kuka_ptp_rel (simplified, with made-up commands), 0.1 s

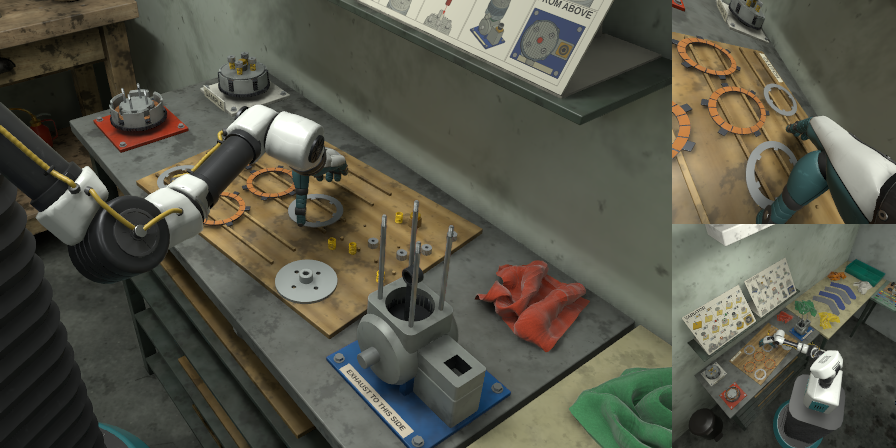R joints 6 37 90 45 -56 -13, 483 -426 41, 6 1 -100, 98 19 6, 96, tips 15 -19 119, 21 111 122, 4 114 121, -13 114 118, -28 110 99. Torso joints 449. Base. Camera -394 -916 759, 71 36 -61, 45 -89 0

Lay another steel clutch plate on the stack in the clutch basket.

PTP_REL {A1 0.29, A2 -0.60, A3 -0.99, A4 -0.16, A5 0.43, A6 -0.78}
GRIP(95.9)
